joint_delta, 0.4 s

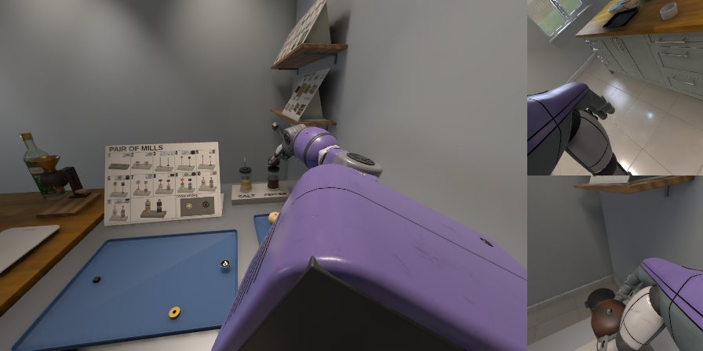R joints -41 80 81 49 64 -48 73, 297 -883 1074, 62 -16 -77, -28 -96 -2, 32, tips 15 14 124, 15 77 125, 6 45 63, -10 43 56. L joints 13 66 65 113 81 -108 1, 328 498 1135, 0 0 -100, -100 0 0, 96, tips 15 12 123, 21 -106 124, 4 -106 125, -13 -107 122. Torso joints 435. Base. Head -73 24. Camera 112 -89 1353, 26 -88 -40, -96 -29 0

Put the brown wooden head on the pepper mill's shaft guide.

R497494461503518531515485t501515498i501485497m500500500r500500500 B500500500
